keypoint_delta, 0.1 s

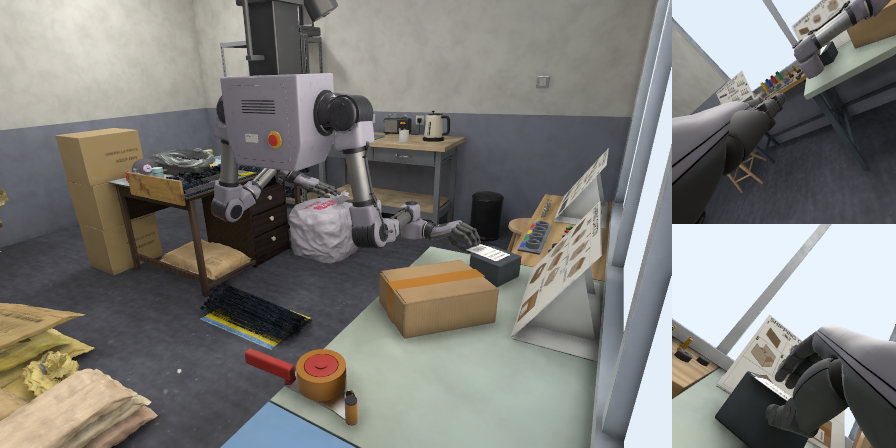R 445 567 1270, 67 57 -47, 47 -82 -33, 28, tips 15 25 124, 22 68 125, 5 69 125, -13 69 122, -33 70 109. L -100 513 1621, 27 96 -5, -94 28 18, 29, tips 55 -104 75, 30 -143 97, 5 -154 102, -20 -141 102, -45 -123 84. Base. Camera 646, -1 35 94, 100 3 0

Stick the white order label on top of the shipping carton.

R503500497500500499500500499t500500500i500500500m500499500r500500500l500501500 L500500499505499500496502502t500500500i500500500m500501501r500497496l500500500 B500500500
